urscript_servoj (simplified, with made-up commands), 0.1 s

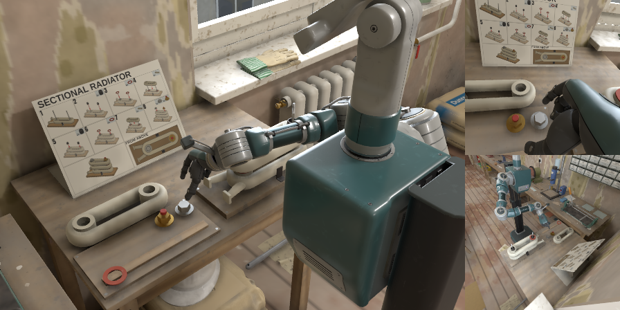R joints 60 34 -80 114 21 -80 117, 545 14 131, 21 41 -89, 89 -45 0, 46, tips 15 5 124, 15 89 125, 7 44 74, -10 40 66, -21 40 59. Torso joints 732. Base. Camera -291 550 941, 62 -52 -59, -65 -76 -1
servoj([1.0503, 0.5891, -1.4046, 1.9934, 0.3681, -1.4018, 2.0343])
rq_move(132)
set_thumb([0.015, 0.005, 0.124])
set_index([0.015, 0.089, 0.125])
set_middle([0.007, 0.044, 0.074])
set_ring([-0.010, 0.040, 0.066])
set_little([-0.021, 0.040, 0.059])
set_torso([0.732])
set_base([0.000, 0.000, 0.0000])

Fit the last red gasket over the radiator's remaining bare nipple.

servoj([1.0284, 0.4633, -1.4413, 1.9155, 0.3197, -1.3910, 2.0346])
set_index([0.015, 0.088, 0.125])
set_little([-0.021, 0.039, 0.059])
